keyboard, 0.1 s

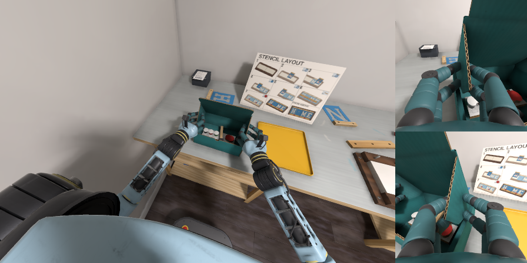R 215 446 370, -6 7 100, 100 3 5, 7, tips 19 -13 131, 19 10 130, -19 10 130, -19 -13 131. L 11 447 450, 53 7 84, 85 -1 -53, 0, tips 18 7 131, 19 -6 130, -19 -6 129, -19 7 131. Base. Camera 568, 0 78 63, 100 0 0

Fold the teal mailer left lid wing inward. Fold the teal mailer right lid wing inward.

R> a2 r2 s17 z16 middle 0 1 0 ring 0 1 0
